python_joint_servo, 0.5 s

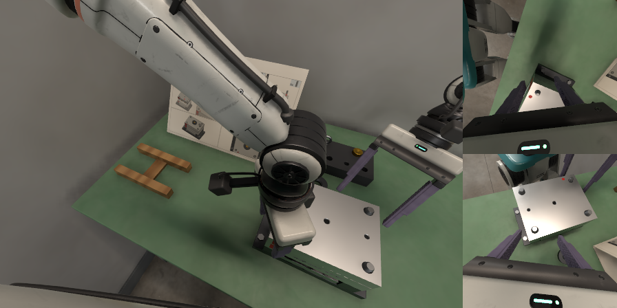R joints 92 61 -102 94 -59 88 -106, 379 -263 115, -38 36 -85, 69 72 0, 97. L joints 125 -5 -120 113 115 -47 26, 294 -57 114, 2 -7 -100, 96 28 0, 77. Torso joints 363. Base. Head 7 50. Camera 146 9 527, 63 7 -77, 12 -99 0
right.servo_j([1.611, 1.059, -1.788, 1.644, -1.029, 1.530, -1.852])
right.gripper.move(0.097)
left.servo_j([2.183, -0.084, -2.089, 1.976, 2.002, -0.816, 0.461])
left.gripper.move(0.077)
torso.move(0.363)
base.move(0.000, 0.000, 0.000)
head.move(0.116, 0.881)

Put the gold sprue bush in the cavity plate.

right.servo_j([1.685, 1.074, -1.748, 1.679, -1.029, 1.591, -1.773])
right.gripper.move(0.057)
left.servo_j([2.231, -0.009, -1.999, 1.980, 2.081, -0.931, 0.408])
head.move(0.113, 0.881)
